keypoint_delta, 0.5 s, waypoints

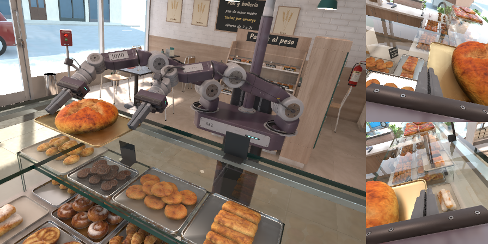R -438 363 831, -40 54 -74, -88 0 48, 3. L -134 363 769, -41 51 -76, -88 0 47, 2. Camera 400, 4 40 92, 99 -10 0

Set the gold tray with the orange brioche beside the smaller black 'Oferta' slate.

R601415406493500503501500499 L599416397498499500490499503
